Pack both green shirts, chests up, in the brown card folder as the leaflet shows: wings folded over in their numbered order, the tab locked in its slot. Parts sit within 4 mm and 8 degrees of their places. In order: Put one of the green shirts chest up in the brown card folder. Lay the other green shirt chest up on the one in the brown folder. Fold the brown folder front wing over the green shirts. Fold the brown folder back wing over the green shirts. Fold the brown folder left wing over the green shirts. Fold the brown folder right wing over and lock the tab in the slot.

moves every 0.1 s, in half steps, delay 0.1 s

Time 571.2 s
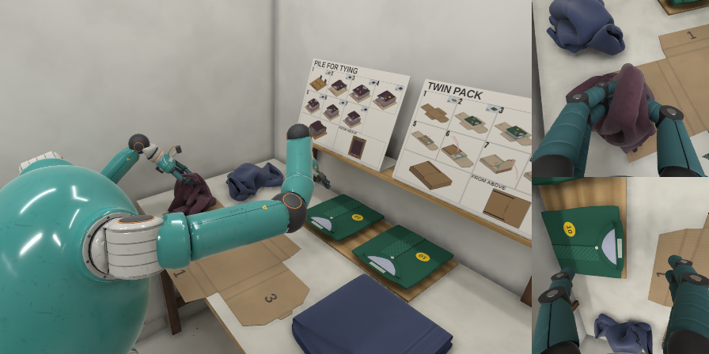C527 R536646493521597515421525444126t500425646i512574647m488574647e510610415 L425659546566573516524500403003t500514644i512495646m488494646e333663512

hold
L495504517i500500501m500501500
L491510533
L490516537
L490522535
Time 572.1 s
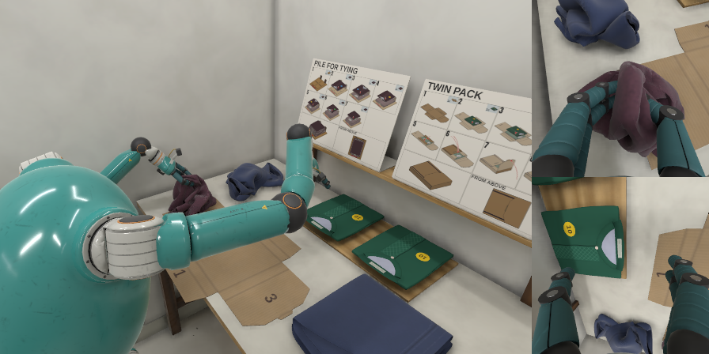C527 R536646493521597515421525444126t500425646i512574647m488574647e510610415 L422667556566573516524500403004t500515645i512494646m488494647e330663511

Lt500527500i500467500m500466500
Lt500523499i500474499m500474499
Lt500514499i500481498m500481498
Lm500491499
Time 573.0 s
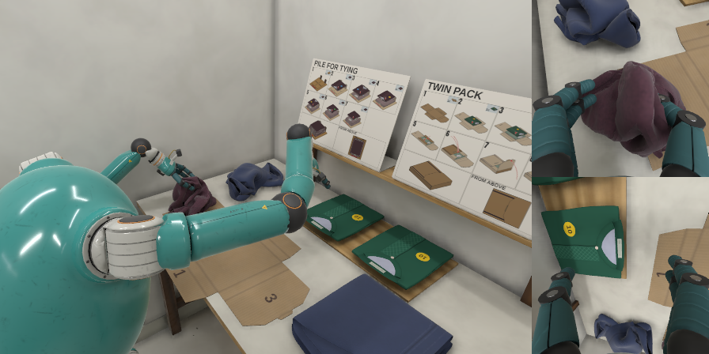C527 R536646493521597515421525444126t500425646i512574647m488574647e510610415 L422667556566573516524500403070t500544646i512457647m488458647e330663511

L499498502e535528481
Le545532475
L499500502e546530476
L499502502502498501500e546528476
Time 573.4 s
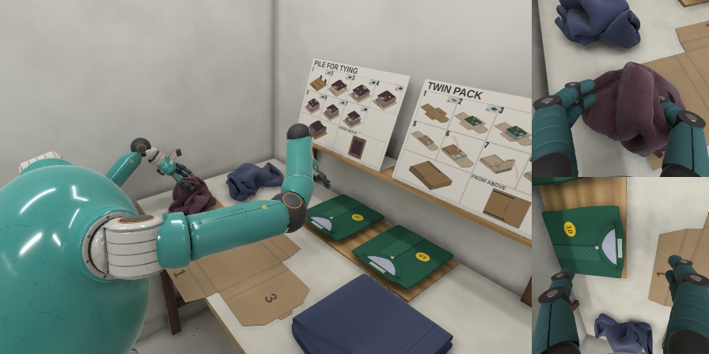C527 R536646493521597515421525444126t500425646i512574647m488574647e510610415 L422667556566573516523500403070t500544646i512457647m488458647e336668507

Le532518484
L500498500500500500500
hold
hold
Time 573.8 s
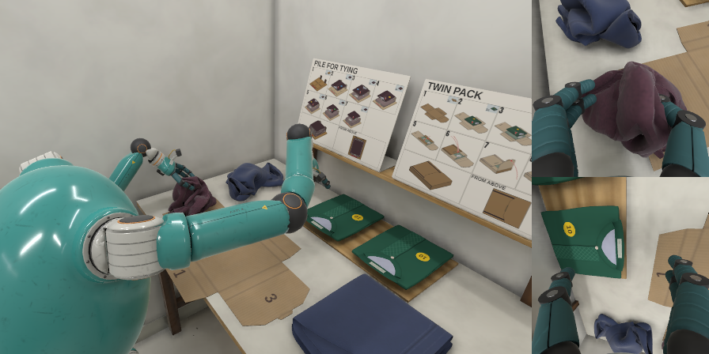C527 R536646493521597515421525444126t500425646i512574647m488574647e510610415 L422667556566573516524500403070t500544646i512457647m488458647e343672504

hold
R509518505t500506500i500494500m500494500 L496494499t500506500i500494500m500494500
R516536511t500512500i500488500m500488500 L488488497t500512500i500488500m500487500
R517542513 L481476495i500488500
R517540513t500510499i500489499m500489499 L477460493500502500500
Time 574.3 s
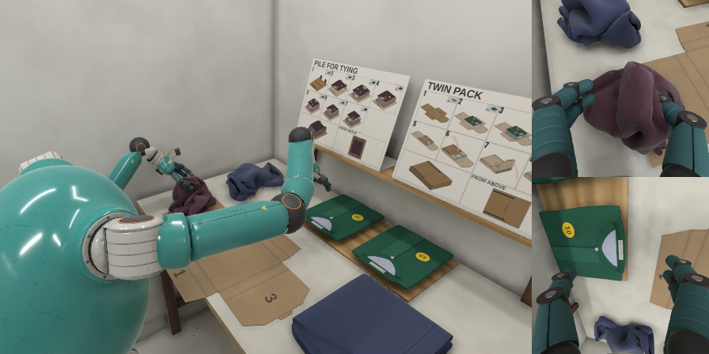C527 R538650494521597515421525444120t500431646i512568647m488568647e510611416 L421666555566573516524500403079t500549646i512452647m488453647e342671505

R519540514t500507500i500489500m500489500 L477432485501508502500e473460542
R519542514t500506500i500489500m500489500 L482414474500514506500e454430566
R520540512t500506500i500488500m500488500 L489418459500524508500t500501500e453416570
R518542511t500506500i500496500m500496500 L495434451499532510500e462418562
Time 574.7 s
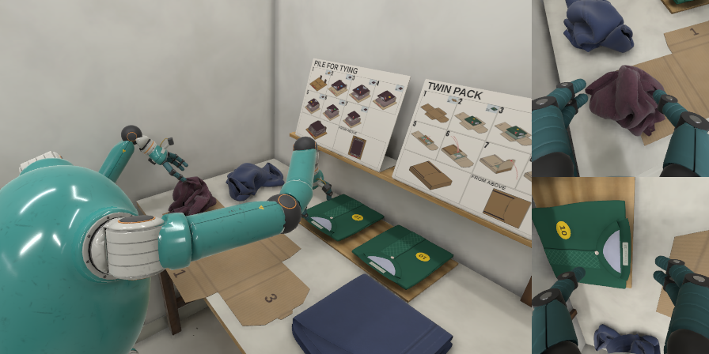C527 R542659498520597515421525444096t500441646i512554647m488554647e507613420 L416652552566574514519501402094t500556646i512445647m488445647e336662513

R517540513t500507500i500495500m500495500 L502452449499536512500e471420552
R517536513500498500500t500508500i500497500m500497500 L506464450499538512500e477422543
R496492499500500500500t500498500 L499500502498500499500
Rt500499500i500496500m500496500 L500504500498500499500
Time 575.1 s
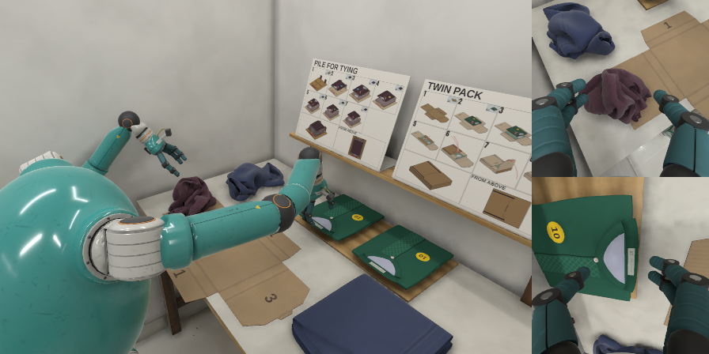C527 R547668500520597515421525444081t500449646i512547647m488547647e504616424 L416643545563577504504502400095t500557646i512444647m488445647e331651522

R497490497t500499500i500496500m500496500
R499504502t500503500 L500504500
Rt500504500
Rt500505500i500502500m500502500 L500500500
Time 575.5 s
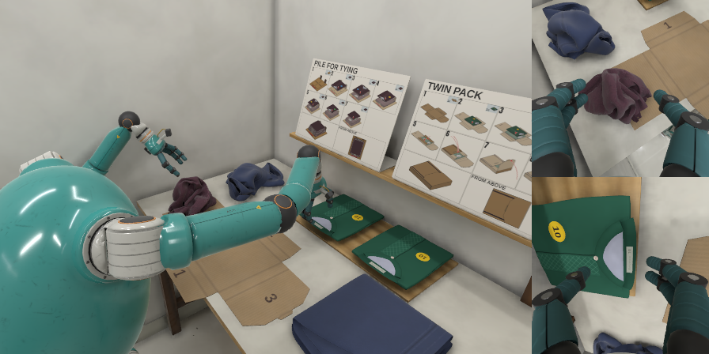C527 R545665499520597515421525444078t500449646i512543647m488543647e505615422 L416643545563577504504501400095t500557646i512444647m488445647e331651522

Le524518495
Le549534489
L499500502e558536485
L499498502502500501500e559532484
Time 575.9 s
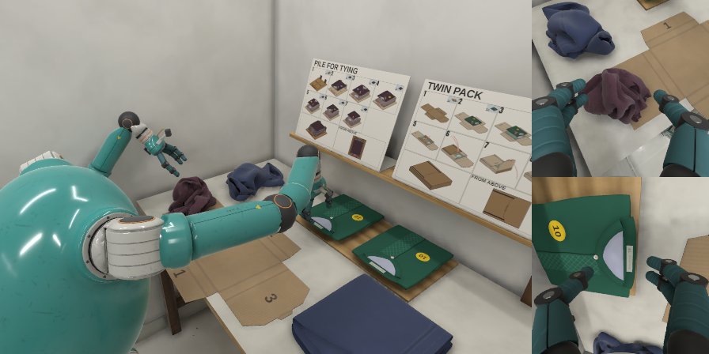C527 R545665499520597515421525444074t500453646i512545647m488545647e505615422 L415643545564577503504501400095t500557646i512444647m488445647e336655520

Le556526485
L500502500
Le513506498
hold
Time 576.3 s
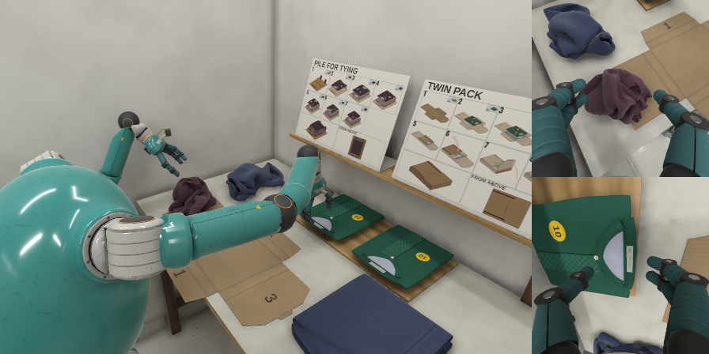C527 R545665499520597515421525444074t500454646i512545647m488545647e505615422 L416643545564577503503501400095t500557646i512444647m488445647e347660517

hold
R507512506 L522496473499502502500e495488509
R512522510501500498500 L547494445498504506500e495476519
R508516509 L554496434498506508500e497468526
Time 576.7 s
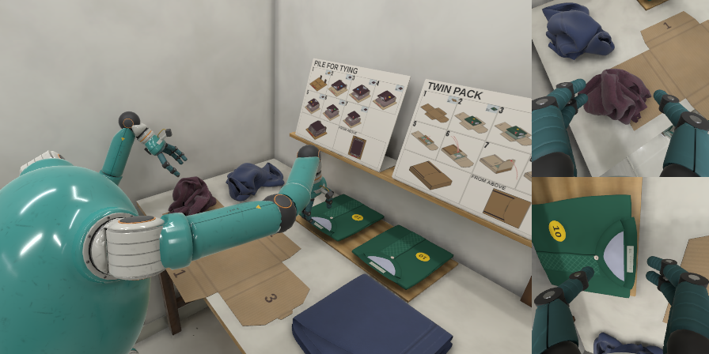C527 R546666500520597515421525444074t500454646i512545647m488545647e505615423 L417643543563578503503501400095t500557646i512444647m488445647e347660518

L552496434496506505500e502464530
R500502500 L552496434496506505500e508460531
L549494439498506506500e514456531
L529496463499504504500e512470518
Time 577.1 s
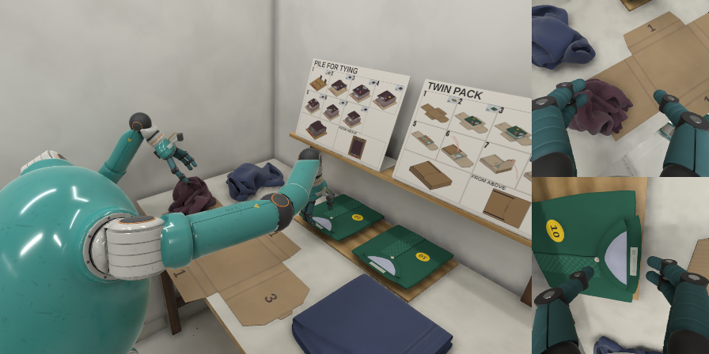C527 R547669501521597515421525444074t500454646i512545647m488545647e503616425 L428642530559581500500500400095t500557646i512444647m488445647e348652524

L510500488e503492505
hold
hold
R498526501
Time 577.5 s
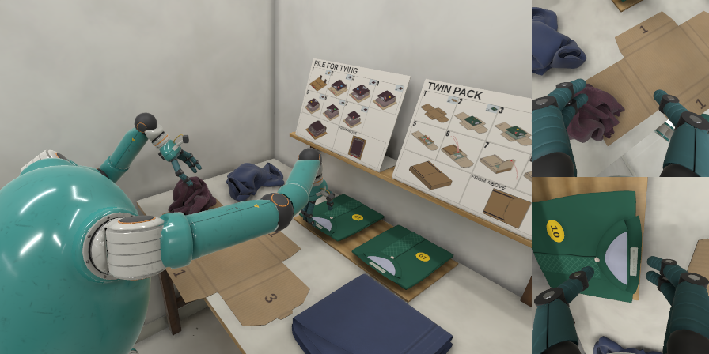C527 R547669501521597515421526444074t500454646i512545647m488545647e503616425 L433641524557582499497500400095t500557646i512444647m488445647e349648527

R495550503
R495550503
R499532502
R498522499
